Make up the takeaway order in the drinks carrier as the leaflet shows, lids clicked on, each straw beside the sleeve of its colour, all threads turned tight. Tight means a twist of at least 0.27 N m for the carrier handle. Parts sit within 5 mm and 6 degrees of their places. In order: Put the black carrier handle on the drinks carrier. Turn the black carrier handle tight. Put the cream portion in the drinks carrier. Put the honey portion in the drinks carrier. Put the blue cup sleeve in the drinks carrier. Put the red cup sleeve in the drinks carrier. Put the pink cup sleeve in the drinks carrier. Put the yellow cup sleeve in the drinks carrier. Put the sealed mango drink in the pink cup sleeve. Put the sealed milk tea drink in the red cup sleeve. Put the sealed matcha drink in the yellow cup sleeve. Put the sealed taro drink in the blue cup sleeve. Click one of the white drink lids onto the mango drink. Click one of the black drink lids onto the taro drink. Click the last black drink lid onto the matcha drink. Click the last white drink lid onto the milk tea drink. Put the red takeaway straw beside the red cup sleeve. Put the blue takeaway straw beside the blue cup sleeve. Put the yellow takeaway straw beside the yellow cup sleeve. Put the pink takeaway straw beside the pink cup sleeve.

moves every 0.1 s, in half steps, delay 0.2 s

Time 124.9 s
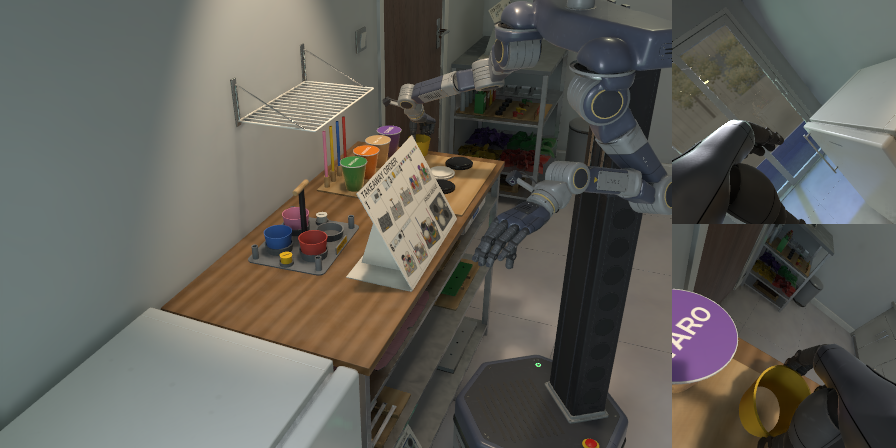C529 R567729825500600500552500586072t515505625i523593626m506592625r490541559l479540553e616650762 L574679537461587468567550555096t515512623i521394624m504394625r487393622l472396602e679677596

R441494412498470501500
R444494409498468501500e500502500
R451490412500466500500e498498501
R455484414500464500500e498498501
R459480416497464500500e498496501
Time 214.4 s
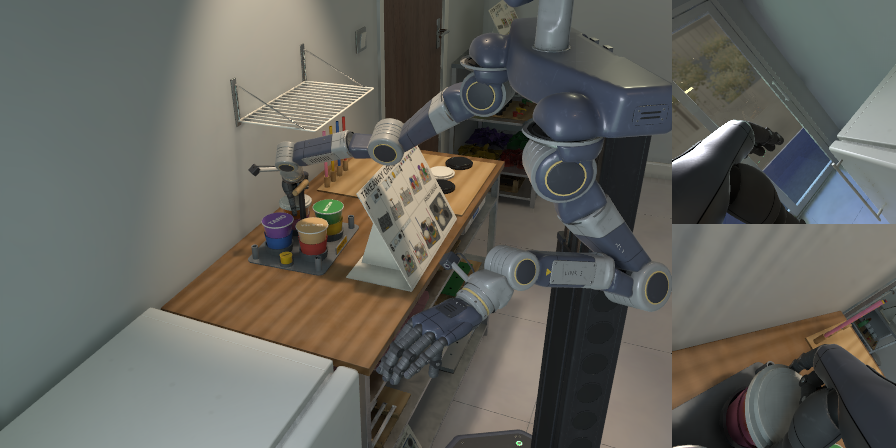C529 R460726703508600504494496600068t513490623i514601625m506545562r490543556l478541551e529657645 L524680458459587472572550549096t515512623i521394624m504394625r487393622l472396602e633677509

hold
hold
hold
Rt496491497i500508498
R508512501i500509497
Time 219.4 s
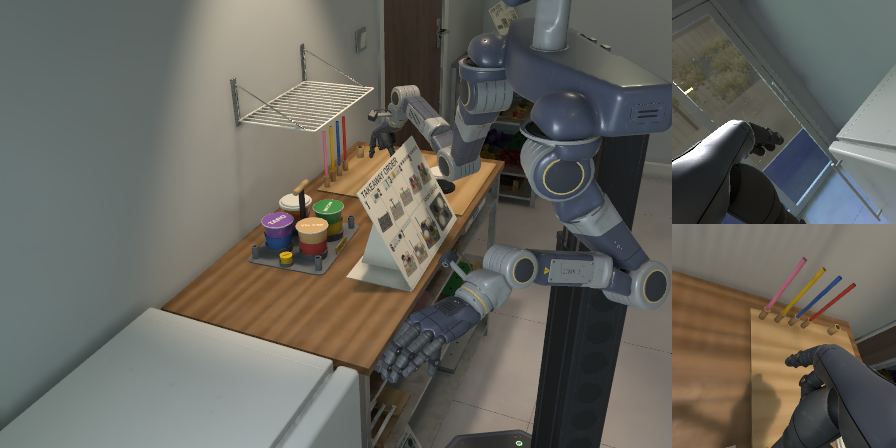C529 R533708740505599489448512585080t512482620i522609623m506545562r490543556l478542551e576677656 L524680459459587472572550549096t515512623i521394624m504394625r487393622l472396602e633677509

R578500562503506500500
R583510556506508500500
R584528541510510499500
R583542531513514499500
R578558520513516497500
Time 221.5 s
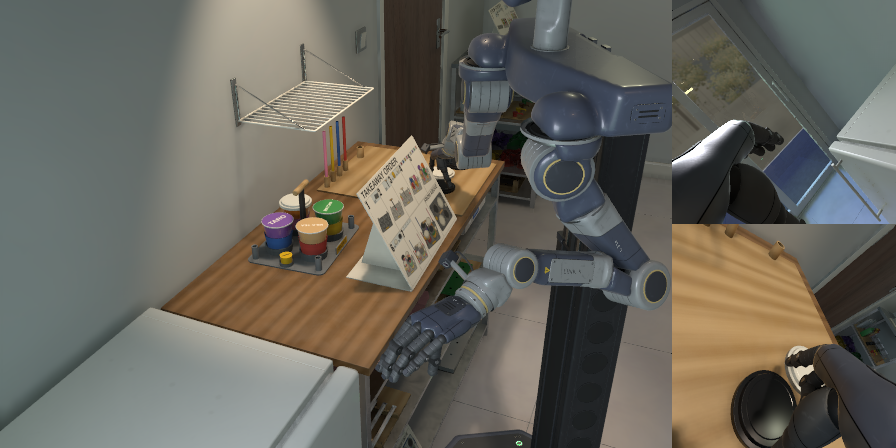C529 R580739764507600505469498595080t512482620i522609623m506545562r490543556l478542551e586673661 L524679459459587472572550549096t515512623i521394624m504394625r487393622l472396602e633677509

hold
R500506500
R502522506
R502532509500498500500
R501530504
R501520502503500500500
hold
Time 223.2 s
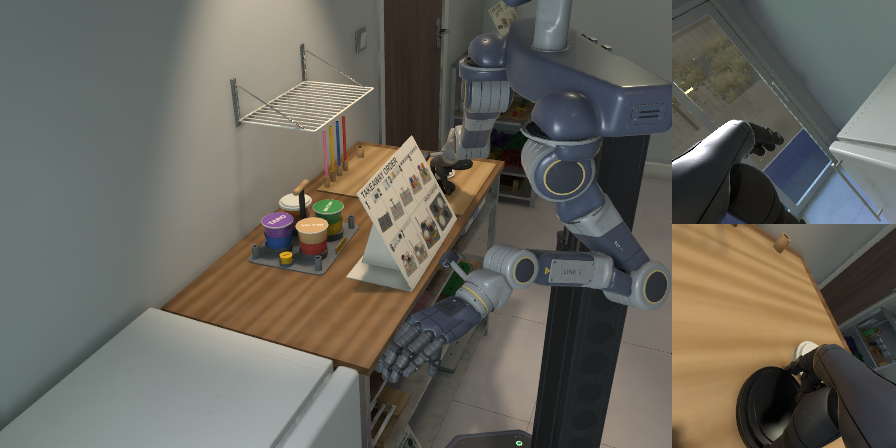C529 R580746765508600505468498595070t514487623i516600626m506544574r490540566l479539559e585668666 L524679459459587472572550549096t515512623i521394624m504394625r487393622l472396602e633677509

R502502499t501508503m500500497r500500497l500500497
Rm500500497
Rt501510503i500495501m500500497r500500497l501500497
Rm500500497r500500497l501501498
hold
Rt500509502m500500497r500501498l500501498
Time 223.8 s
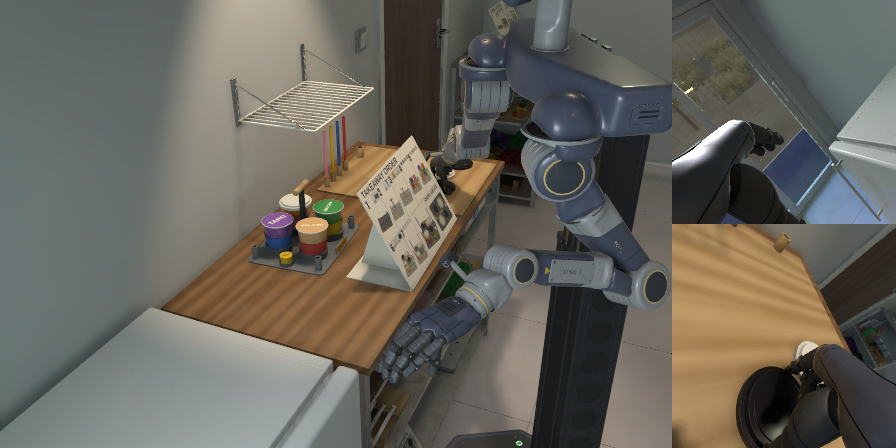C529 R580746765507600505468497595069t514488623i516600626m506544571r490540563l479539557e585668667 L524679459459587472572550549096t515512623i521394624m504394625r487393622l472396602e633677509

hold
hold
Ri500493501m500500499r499501499
hold
Rt500510503
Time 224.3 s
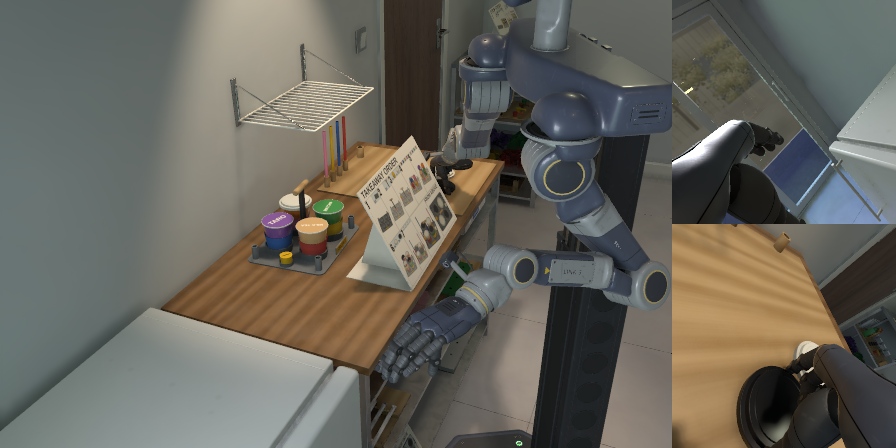C529 R580746765508600505468498595069t514488623i515599626m506544567r490541560l479540554e585668667 L524679459459587472572550549096t515512623i521394624m504394625r487393622l472396602e633677509

R500500497
R499480498
R496456501500498500500
R481430506500496500500
R464412510500494500500t500507502
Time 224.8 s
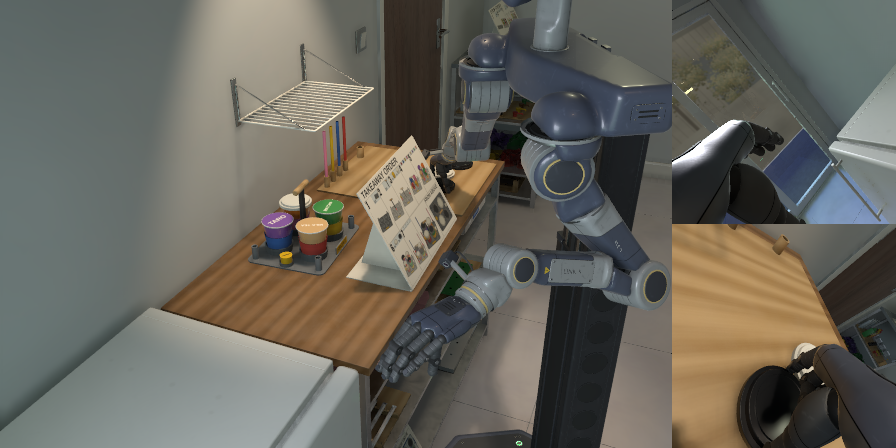C529 R580744765508600505468498595067t513490623i515600625m506544566r490542559l479541554e585669665 L524679459459587472572550549096t515512623i521394624m504394625r487393622l472396602e633677509

R445408510500490500500
R434414509500490500500
R428424496500488500500
R424432479500486500500
R425442456500486500500
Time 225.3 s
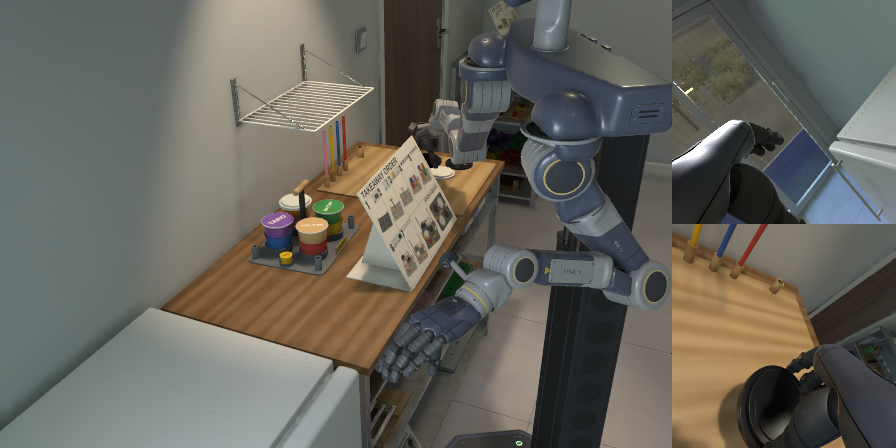C529 R566721768507600506461497592068t513489623i515600625m506544566r490542559l479541554e582670665 L524679459459587472572550549096t515512623i521394624m504394625r487393622l472396602e633677509

R429452437498488501500
R434462424498488501500
R439470418500488500500e498532454
R444476414500490500500t499507502i501492502
R445478412498490501500
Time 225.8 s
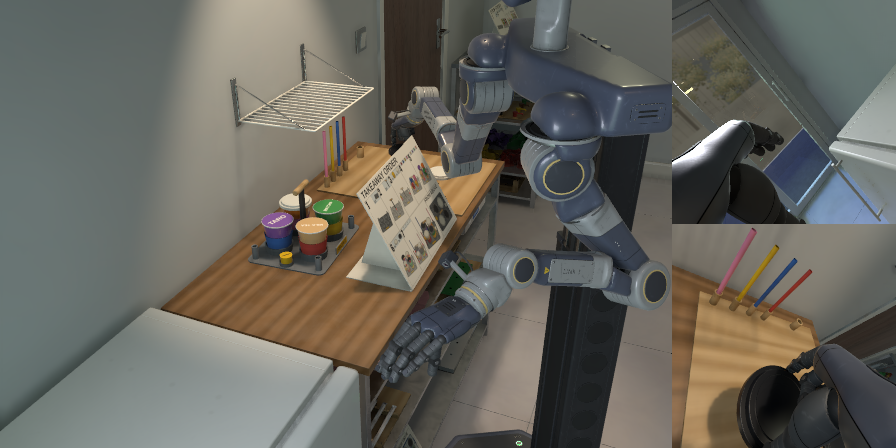C529 R546707753507600507450497586068t513489623i515600625m506544566r490542559l479540554e577676657 L524679459459587472572550549096t515512623i521394624m504394625r487393622l472396602e633677509

R443480409498490501500
R443482409498490501500
R444482411498490501500
R442482412499492498500
R442482412499492498500
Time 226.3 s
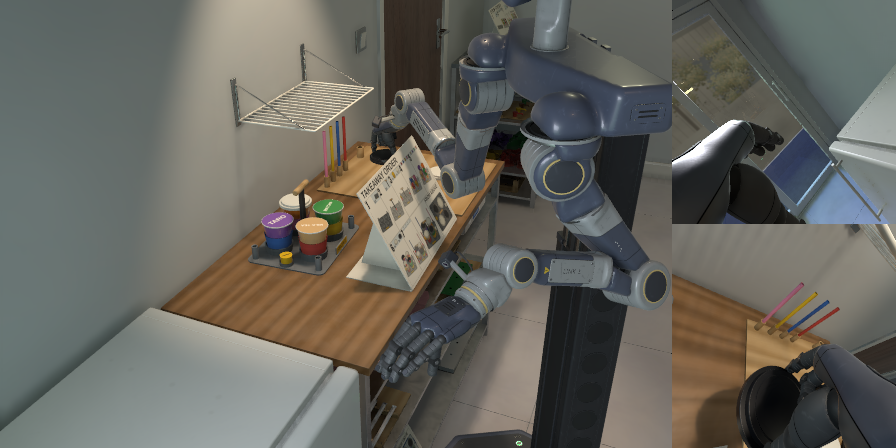C529 R530701728505600508442497581068t512489623i516599626m506544566r490542559l479541554e576684644 L524679459459587472572550549096t515512623i521394624m504394625r487393622l472396602e633677509

R441482414498492501500
R441482414498492501500
R439482415500492500500
R439482415499492498500
R439482415497492500500
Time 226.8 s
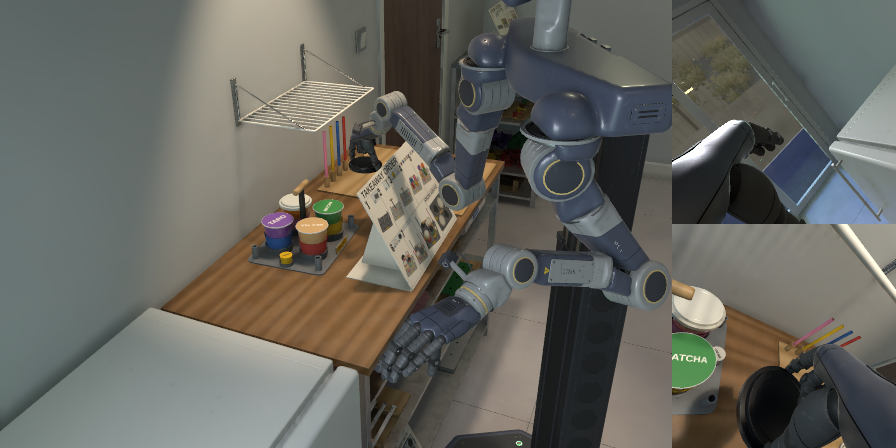C529 R513696704505600508436497577068t512489623i516599626m506544566r490542559l479540554e575687635 L524679459459587472572550549096t515512623i521394624m504394625r487393622l472396602e633677509

R438482416498494501500t501507502i499492501e487496503
R436482417500494500500e484494509
R436482417500492500500
R435484416
R434486417500494500500
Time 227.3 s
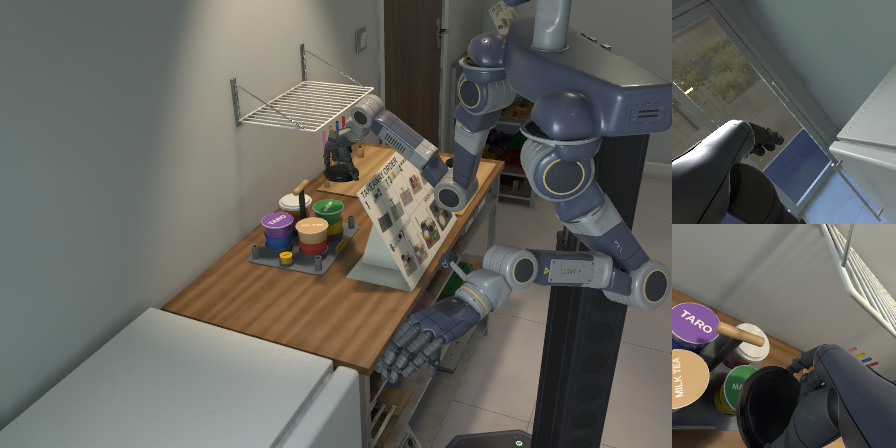C529 R495692680505600508431497572068t513489623i516599625m506544566r490542559l479540554e571686634 L524679459459587472572550549096t515512623i521394624m504394625r487393622l472396602e633676509

R433486420500494500500
R432486421498496501500
R430488423498496501500
R426492427
R423498429
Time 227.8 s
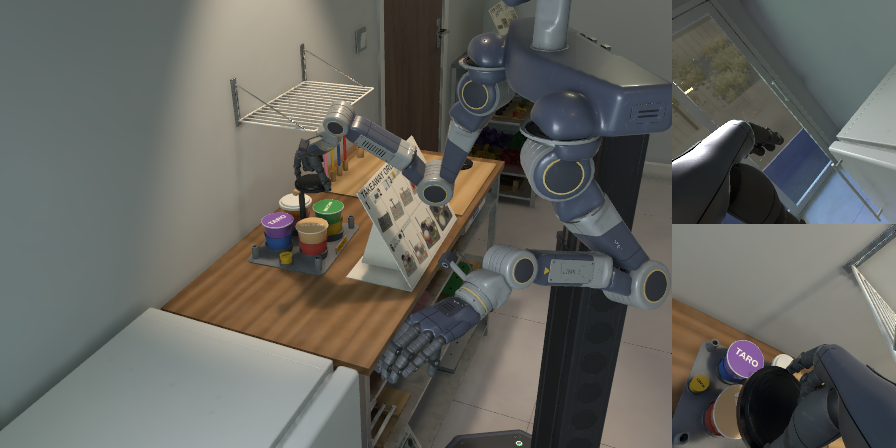C529 R476688657504600508428497569068t513489623i515599625m506544566r490542559l479540554e559683636 L524680459459587472572550549096t515512623i521394624m504394625r487393622l472396602e633676509

R417510444500502500500e435466498
R416522467500508500500
R433542511498516501500
R454558553500522503500
R476564579500524503500
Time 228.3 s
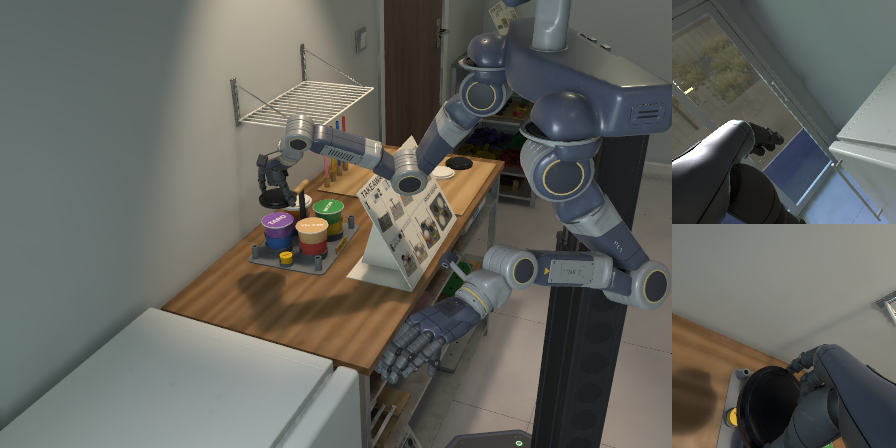C529 R453691643505600508430498572068t513489623i515599625m506544566r490542559l479540554e541674635 L524680459459587472572550549096t515512623i521394624m504394625r487393622l472396602e633676509

R494562587500522503500
R505564591500520503500
R508564588501518502500
R509560574501514502500
R510554557501510502500
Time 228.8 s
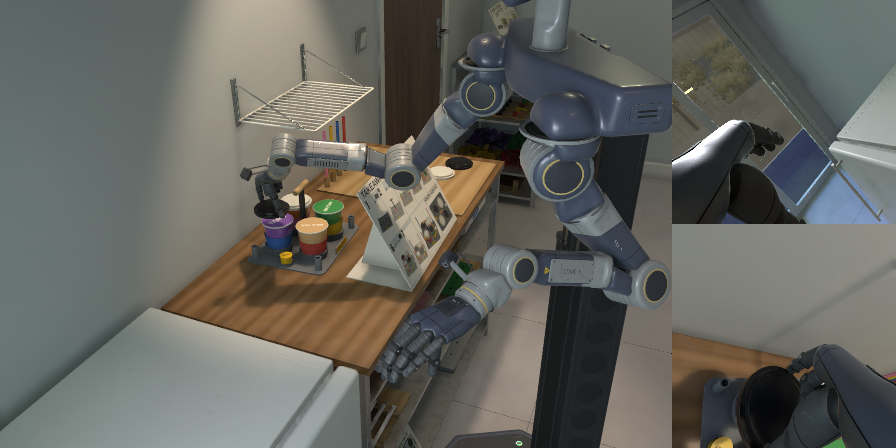C529 R448709665506600507447498585068t513489623i515599625m506544566r490542559l479540554e537671637 L524679459459587472572550549096t515512623i521394624m504394625r487393622l472396602e633676509

R510534533501506502500
R508512512
hold
hold
hold
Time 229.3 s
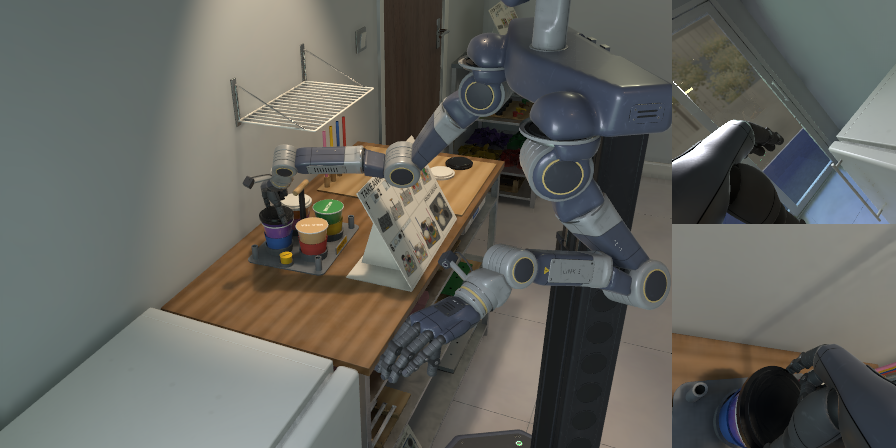C529 R449719675506600507452497588068t513489623i515599625m506544566r490542559l479540554e538670639 L524680459459587472572550549096t515512623i521394624m504394625r487393622l472396602e633676509

hold
hold
R503498500
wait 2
R503508500
R504516502
R504516502
R501512502
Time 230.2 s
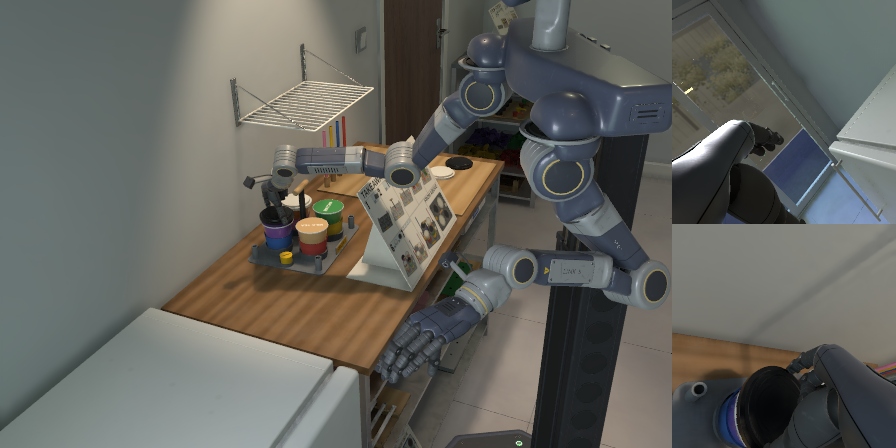C529 R449720675506600507452497588068t513489623i515599625m506544566r490542559l479540554e538670639 L524680459459587472572550549096t515512623i521394624m504394625r487393622l472396602e633676509

R502506499
R502500499
hold
hold
R503500500t499514503i501487502
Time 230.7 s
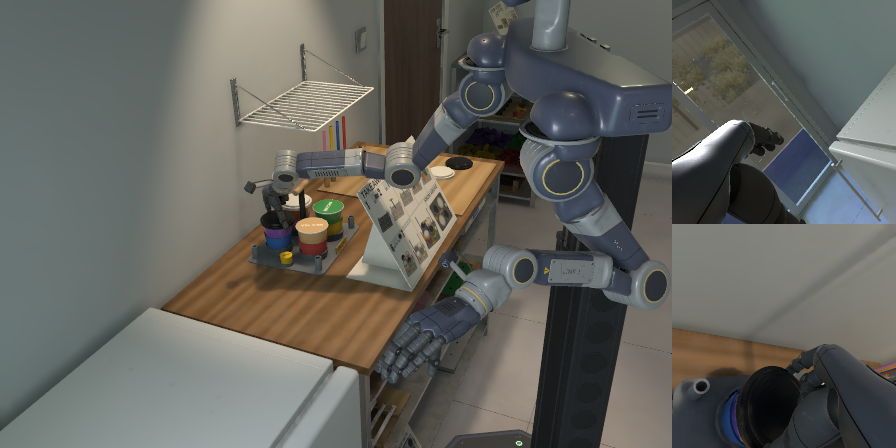C529 R449723675506600507452497588068t513489623i515599625m506544566r490542559l479540554e538670638 L524680459459587472572550549096t515512623i521394624m504394625r487393622l472396602e633676509

R503502500t499522504i501479502r500500499l500500499
R503506500t499525504i501475502m500500498r500501498l500501498
R503510500t500526504i501474502
R503514500m500501498r500501498
R503518500m500501498r500501498l500500499
R504520499
R506524500
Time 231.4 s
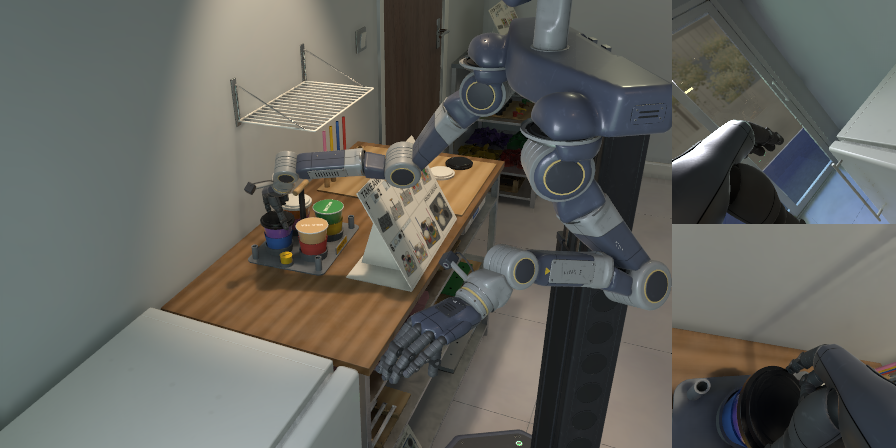C529 R449724675506600507452497588067t512489623i516598626m506544564r490542557l478541552e537670638 L524680458459587472572550549096t515512623i521394624m504394625r487393622l472396602e633676509

R506528500t504526504
R501500502
R504500502t504528505i500476502
hold
hold
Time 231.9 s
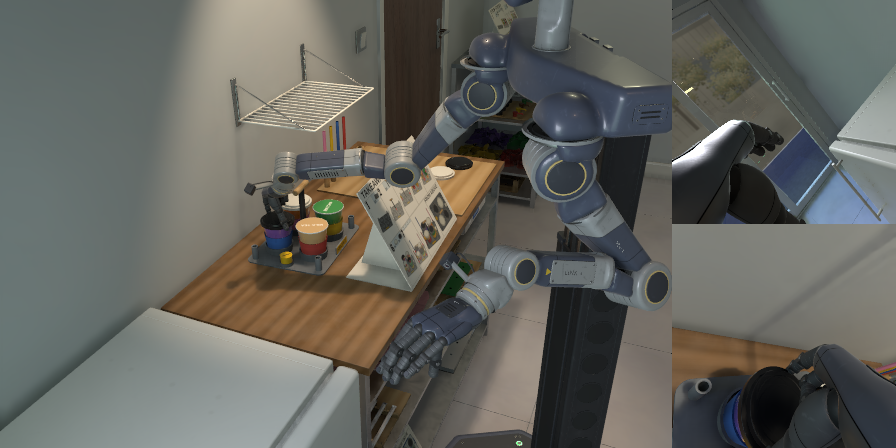C529 R449724675506600506452497588067t512489623i516597626m506545563r490543556l478541551e537670638 L524680458459587472572550549096t515512623i521394624m504394625r487393622l472396602e633677509

R504504499
hold
Rt499497499i500498501
R506506500t498488494i500509497
Rt497485493i500509497
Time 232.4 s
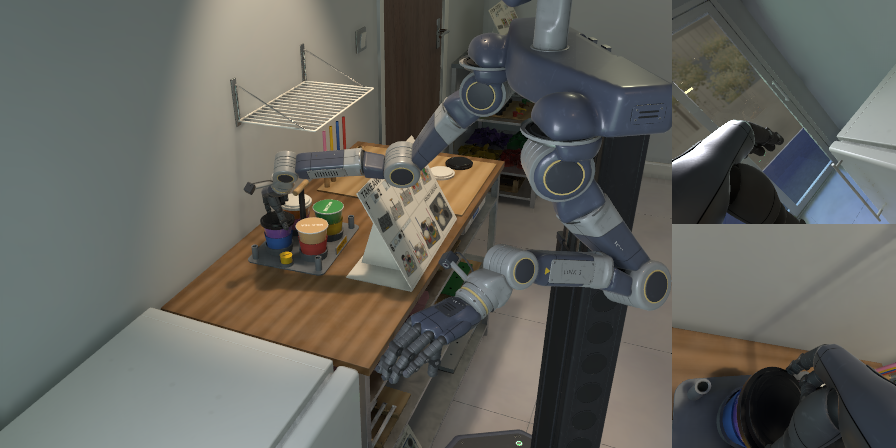C529 R449724675506600506452497588068t512489623i515597626m506545563r490543556l478541551e537670638 L524680459459587472572550549096t515512623i521394624m504394625r487393622l472396602e633676509

R504502499t498487494i500509497
Rt500498499i502505498
Rt501505503i504504499
Rt501505502i505504498
Ri504502500
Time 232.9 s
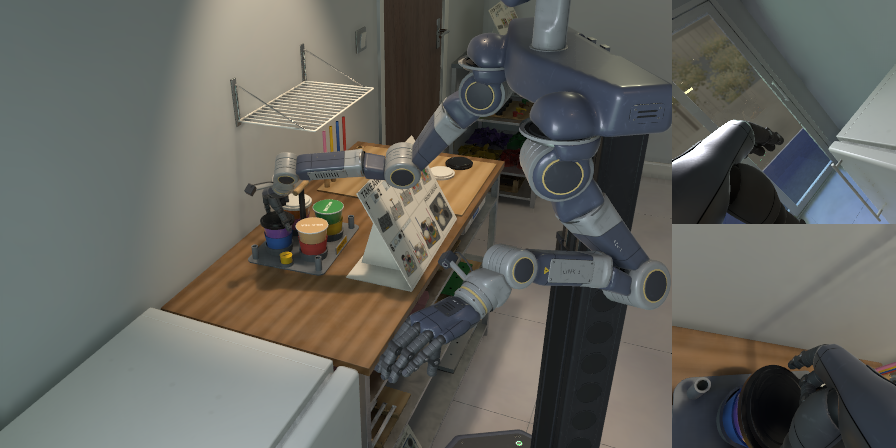C529 R449725675506600507452497588086t510476617i516608623m506545563r490543556l478541551e538670638 L524679459459587472572550549096t515512623i521394624m504394625r487393622l472396602e633676509

Rt500502501i502502500
Ri501499501
Ri501501499
hold
hold
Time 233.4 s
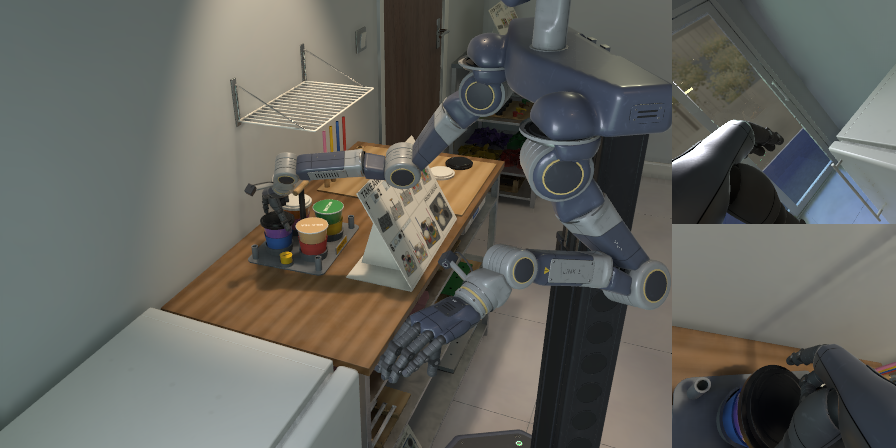C529 R449725675506600507452497588082t510481620i521611622m506545563r490543556l478541551e538670638 L524680459459587472572550549096t515512623i521394624m504394625r487393622l472396602e633676509

R502482499i500504498
R500464497i500504498
R502444496500496500500
R508430493499492498500
R528422486499484496500
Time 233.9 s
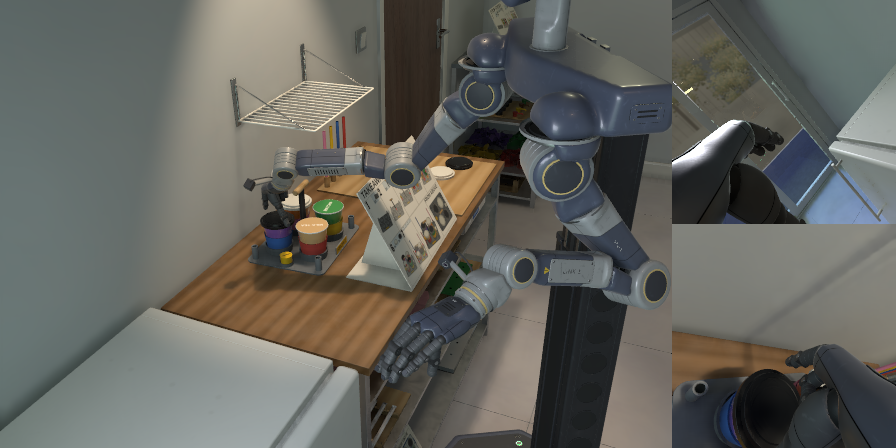C529 R449719675506600507452497588082t510481620i521609623m506545563r490543556l478541551e538670638 L524680459459587472572550549096t515512623i521394624m504394625r487393622l472396602e633676509

R550420481499478493500
R570428477501476492500
R583438476503474492500
R594460477506470495500
R601478482506468498500e586544483
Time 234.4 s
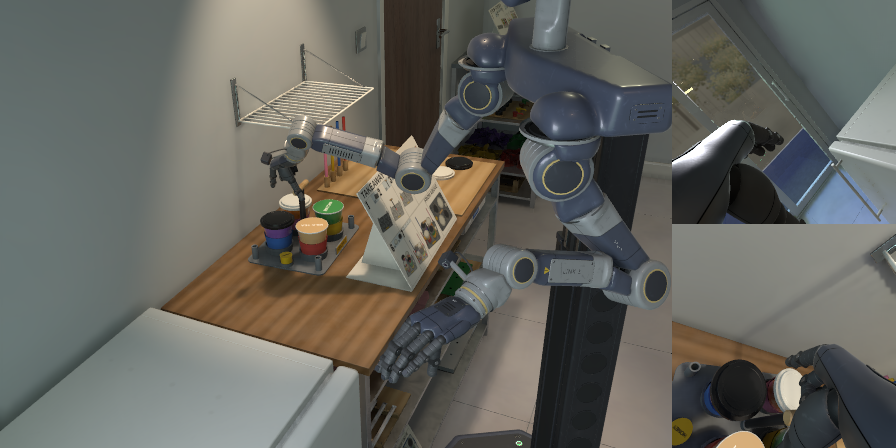C529 R461699671509599509437499577081t510481620i521609623m506545563r490543556l478541551e545675640 L524680459459587472572550549096t515512623i521394624m504394625r487393622l472396602e633676509

R604490497504472499500
R602496520503476497500
R590504546500474497500
R576510566499472498500
R564516583497472500500
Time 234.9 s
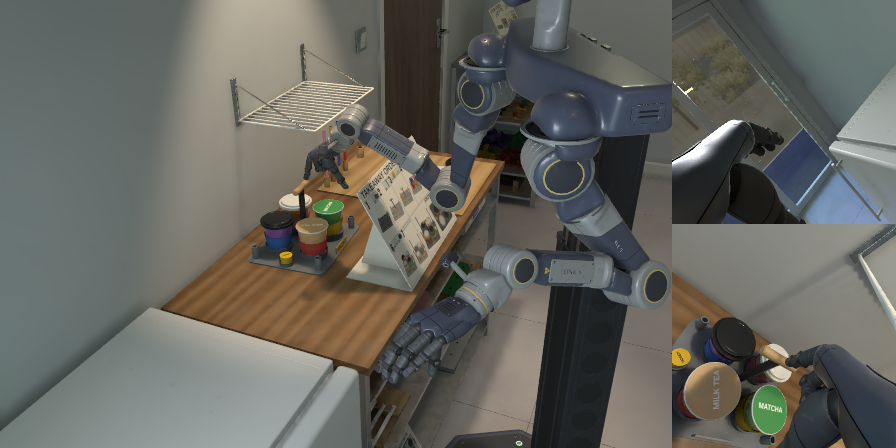C529 R488694672507598516418497557081t510481620i521609623m506545563r490543556l478541551e567686633 L524680459459587472572550549096t515512623i521394624m504394625r487393622l472396602e633676509

R553520592496472501500
R546522595494470502500
R544524594494470502500
R544522594494470502500
R545520591494470502500e507474566
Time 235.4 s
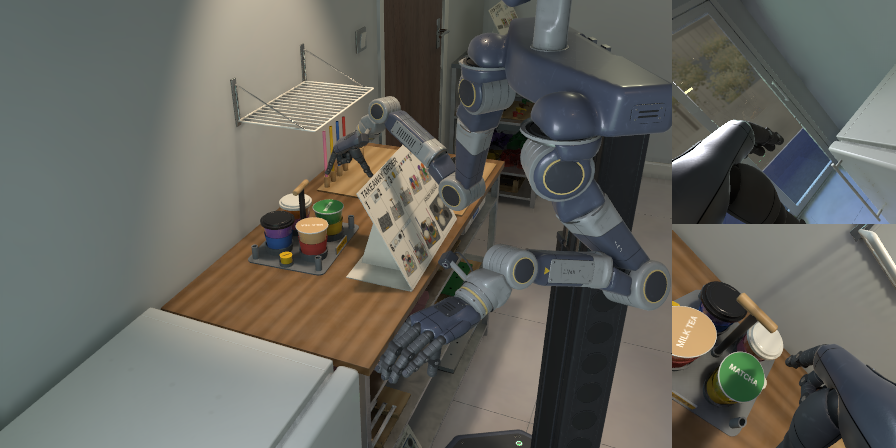C529 R503699696502599513406498533081t510481620i521609623m506545563r490543556l478541551e575687635 L524680459459587472572550549096t515512623i521394624m504394625r487393622l472396602e633677509

R544514578496472501500
R541506560498478501500
R523500530498488501500
R508498506500496500500
hold
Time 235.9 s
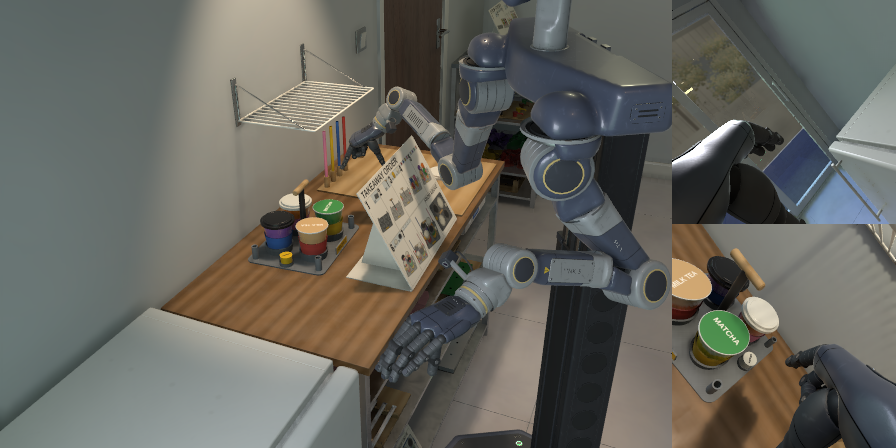C529 R514704717498600508400497509081t510481620i521609623m506545563r490543556l478541551e576680650 L524679459459587472572550549096t515512623i521394624m504394625r487393622l472396602e633677509

R502498496
hold
hold
B499498499
R502498499 B496490496
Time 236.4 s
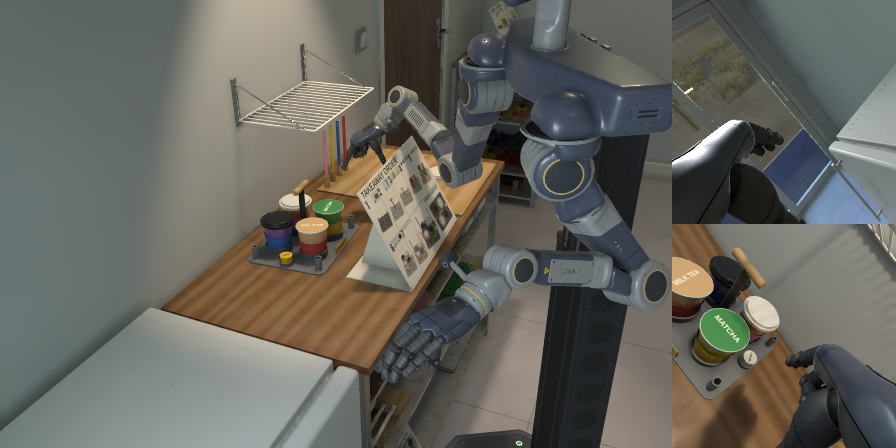C529 R514704717498600509400498508081t510481620i521609623m506545563r490543556l478541551e576679651 L524680459459587472572550549096t515512623i521394624m504394625r487393622l472396602e633677509

B491480492
B486470489
B482462485
B478454482
B475448480
